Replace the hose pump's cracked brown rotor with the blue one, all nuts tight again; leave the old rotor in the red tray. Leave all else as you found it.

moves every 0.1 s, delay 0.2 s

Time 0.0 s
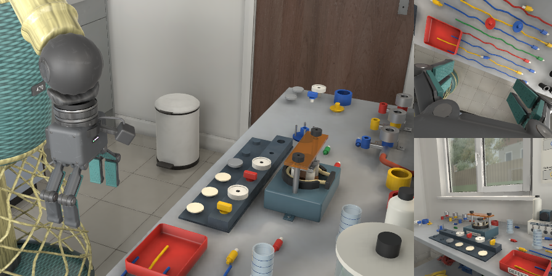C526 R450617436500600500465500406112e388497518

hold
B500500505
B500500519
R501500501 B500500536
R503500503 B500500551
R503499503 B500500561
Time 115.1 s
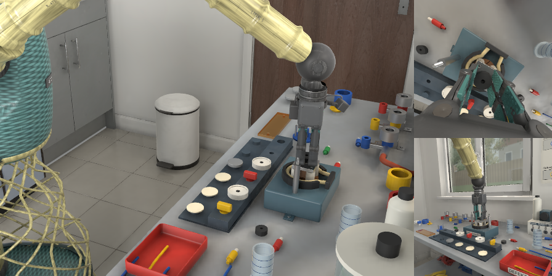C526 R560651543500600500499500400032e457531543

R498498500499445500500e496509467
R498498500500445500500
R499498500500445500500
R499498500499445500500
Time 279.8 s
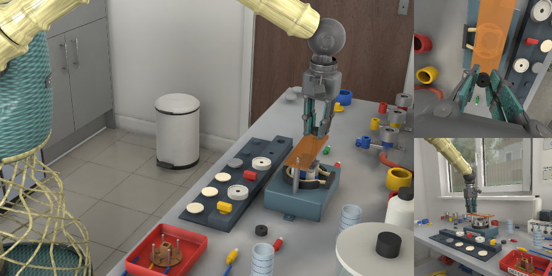C526 R568642559500600500428500569024e461534583

R500499501500532500500
R499499501500518500500
hold
hold
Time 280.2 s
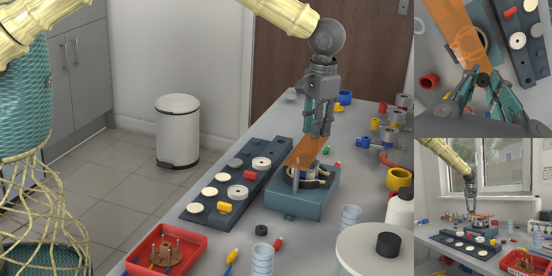C526 R568642559500600500469500595024e462537590

R499499500500500500500
hold
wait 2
R500499501500487500512
R500499501500473500500
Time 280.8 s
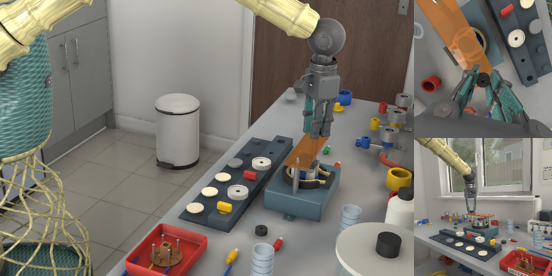C526 R568642559500600500470500595024e462537590

R499499501500461500500
R499499500500452500500
R500500500500447500500
R500500500500447500500
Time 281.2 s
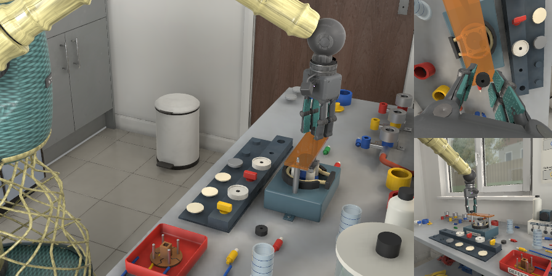C526 R568642559500600500439500579036e461535586

R500500500500447500500
R500499500500447500500
R500499500500447500500
R500500500500447500500
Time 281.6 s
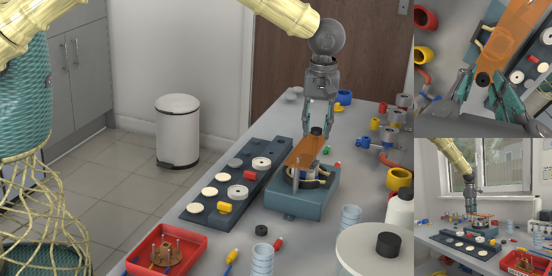C526 R568642560500600500400500502036e460532571

R500500500500447500500
R500499500500447500500
R499499500500447500500e498502468
R499500500500447500500
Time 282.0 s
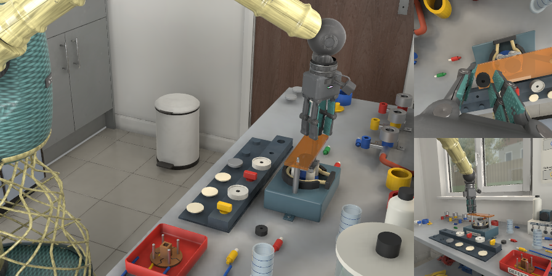C526 R568642560500600500422500437036e460531563

R500500500500447500500
R500500501500447500500
R500500501500447500500
R500501500500447500500
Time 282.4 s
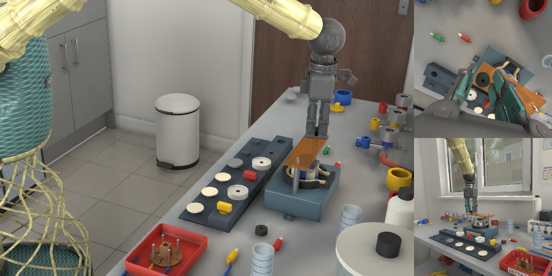C526 R568642559500600500491500400036e460533550

R500501500500447500500
R499500500500447500500
R499499501500447500500e500512473
R500500500500447500500
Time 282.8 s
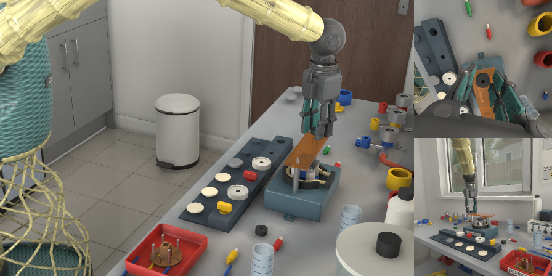C526 R568642560500600500573500431036e459537537

R500501500500447500500
R500500501500447500500
R499499501500447500500
R500499500500446500500
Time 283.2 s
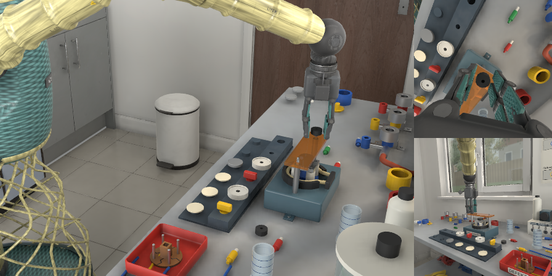C526 R568642560500600500600500504036e460543527

R500500500500446500500e501515482
R500501500500449500500
R500501500500457500500
R500499501500470500481
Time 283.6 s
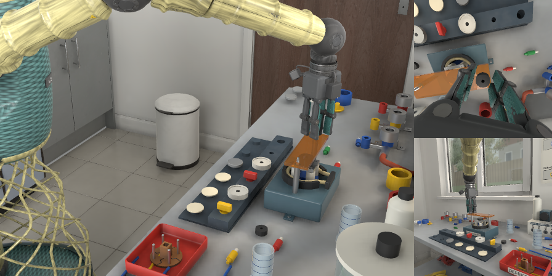C526 R568642560500600500567500575036e460549520

R499500501500494500500
R499500501500519500500
R499500501500538500500e500493508
R499500501500549500500
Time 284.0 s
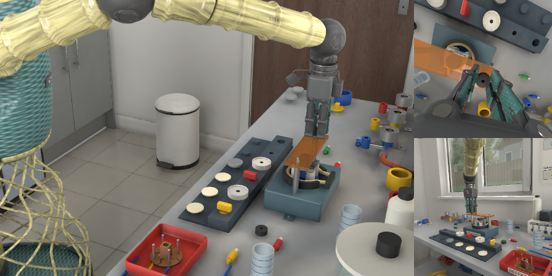C526 R568642560500600500544500590024e460549520

R499500501501553500500
R499500500500554500500
R500500500500554500500
R500499501500554500500
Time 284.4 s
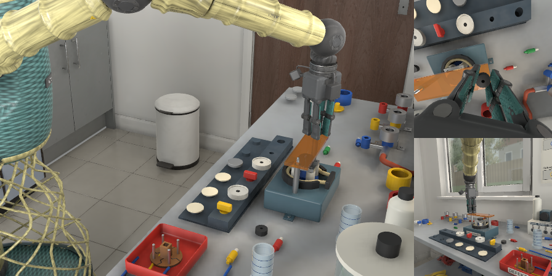C526 R568642560500600500592500539024e460544526

R500499501500554500500e499488518
R500499500500553500500
R500499500500553500504
R500499500500554500500
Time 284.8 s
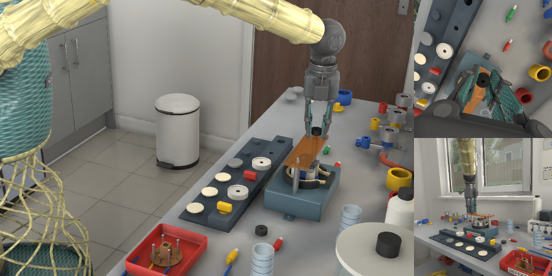C526 R568642560500600500592500461024e459539534

R500499500500554500500
R500499500500553500500
R500499500500553500500
R500499500500553500500
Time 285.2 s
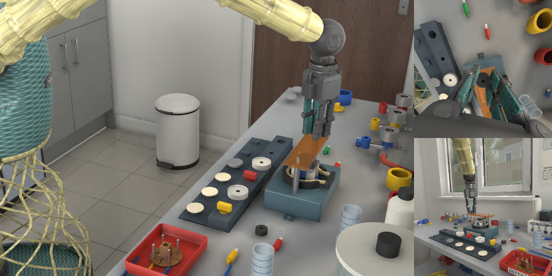C526 R568642560500600500545500411024e459535542

R500499500500553501500e501496524
R500499500500554501500
R500499500500553500500
R500499500500553500500
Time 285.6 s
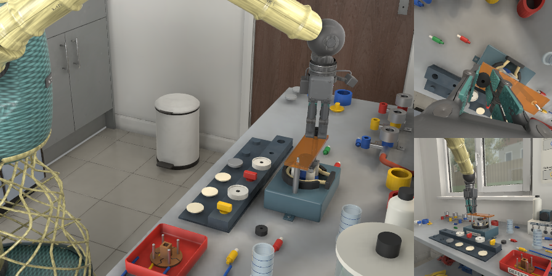C526 R568642560500600500458500409024e460532556

R500499500500553500500
R500499500500553500500
R500499500500553500500
R500499500500553500500
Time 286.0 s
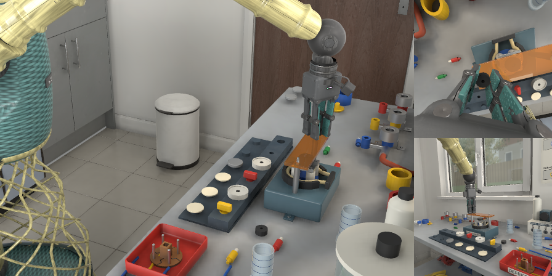C526 R568642559500600500410500457024e460532565

R500499500500553500500
R500499500500553500500
R500499500500553500500
R500499500499552500500
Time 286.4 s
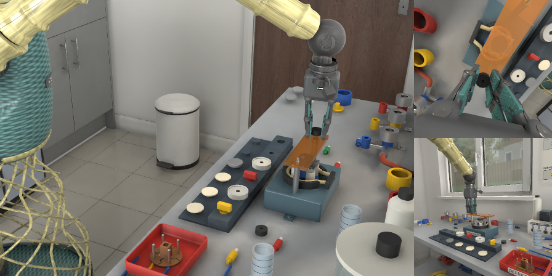C526 R568642559500600501406500535024e461533577

R500499500499544501500
R500499500500532501500
R499499500500517500500
hold
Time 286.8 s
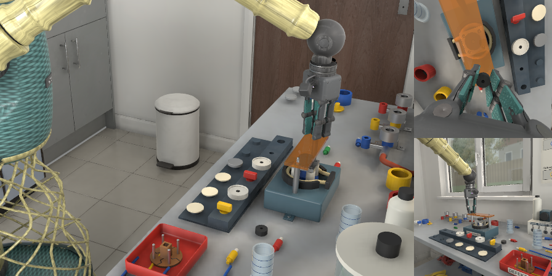C526 R568642559500600500460500592024e462537589

hold
R500499500500500500500
hold
R500499500500493500512
R499499500500482500500
